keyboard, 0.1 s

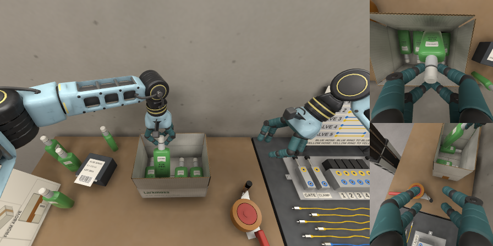R 249 408 268, -49 86 -13, -26 0 97, 40, tips 19 -28 131, 19 28 131, -19 28 131, -19 -28 131. L -85 492 356, 0 100 -6, -100 0 -3, 18, tips 18 17 130, 19 -17 131, -19 -5 129, -19 5 130. Base. Head 0 49. Camera 756, 0 75 66, 100 0 0

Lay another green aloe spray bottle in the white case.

R> x1 L> f21 s3 x15
